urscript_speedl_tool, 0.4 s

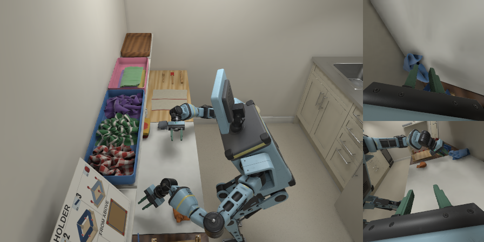R -12 1174 1294, 4 37 -93, -100 1 -4, 50. L -194 1274 860, -71 69 -12, 62 53 -58, 28. Base. Camera 1348, 1 62 78, 100 -2 0

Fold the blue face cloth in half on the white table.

speedl(in_tool([0.000, 0.000, 0.000, 0.00, 0.00, 0.00]), a=5) # right
rq_move(140) # right
speedl(in_tool([0.017, -0.005, 0.039, -0.03, -0.14, 0.56]), a=5) # left
rq_move(191) # left
set_base([0.000, 0.000, 0.000])
